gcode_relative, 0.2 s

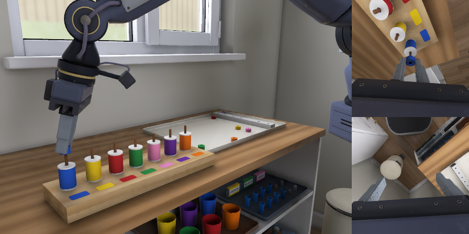R 377 -9 292, 0 0 -100, 0 100 0, 110. L -11 832 119, -1 25 -97, -100 -3 0, 20. Base. Camera -527 665 289, 97 -8 -23, -8 -100 0

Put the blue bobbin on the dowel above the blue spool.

T2 G91 G1 X0.5 Y-0.6 Z-8.8 A0.0 B0.0 C0.0 S16.0
